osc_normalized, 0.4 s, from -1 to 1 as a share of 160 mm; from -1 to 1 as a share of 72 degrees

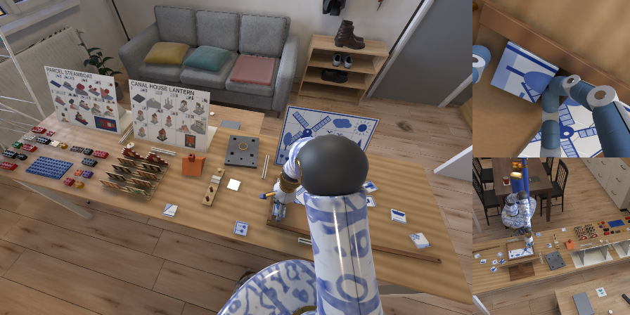R 352 301 26, 0 -1 -100, 86 51 0, 40, tips 0 -71 147, 6 3 146, -6 3 146. Base. Head 45 54. Camera -8 203 790, 42 42 -81, 71 -71 0

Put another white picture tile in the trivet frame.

[0.038, 0.005, 0.074, 0.062, -0.093, 0.000, 0.65, 0.000, 0.000, 0.000, 0.000, 0.000, 0.000, 0.000, 0.000, 0.000, 0.000, 0.000, 0.000, 0.000, 0.000]
